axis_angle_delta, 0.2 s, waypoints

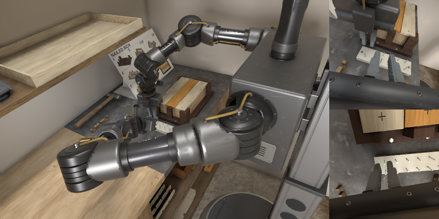R 562 0 864, 1 -5 -100, -99 -16 0, 13. L 500 73 913, 14 -86 -49, -99 -17 0, 18. Base. Camera -36 672 1589, 48 -62 -62, -83 -56 -9

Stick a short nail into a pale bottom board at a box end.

right position: -0.1 0.0 -1.6; rotation: -0.87 -0.50 0.00 0.5
left position: 0.1 -0.1 0.0
base: 0.0 0.0 0.0
